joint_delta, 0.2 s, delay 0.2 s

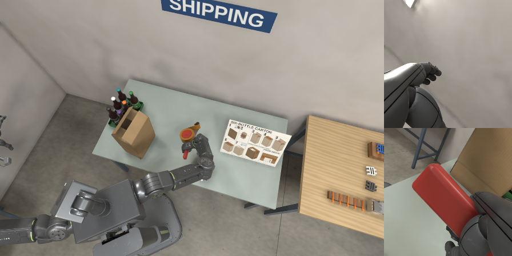R joints -9 65 -22 67 -59 63 84, 300 -461 837, -18 13 -98, 51 86 2, 0, tips 0 29 99, 16 27 67, 4 26 68, -7 22 68, -15 24 68. L joints 140 69 -89 113 87 -66 36, 471 244 1520, 55 -15 -82, -79 23 -57, 81, tips 12 27 93, 17 -105 94, 3 -106 94, -10 -106 92, -24 -98 77. Torso joints 867. Base. Camera -156 -304 2370, 37 -16 -91, -40 -92 0

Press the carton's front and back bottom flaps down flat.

R440481611555620364529500t501507498i500500494m500499494r500498497l502499498 L449474497542535546428500t500490507i500520512m500519511r500520511l500520513 B500500500
